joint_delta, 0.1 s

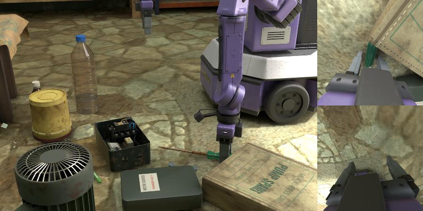R joints 127 44 58 108 85 93 -154, 477 -178 284, 0 0 -100, 0 -100 0, 94. L joints 129 30 -28 120 50 -6 68, 295 458 20, -1 0 -100, 42 91 0, 46. Torso joints 12. Camera 619 1444 661, -11 -90 -42, -99 12 -1

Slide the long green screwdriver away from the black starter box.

L493505505495499503498500
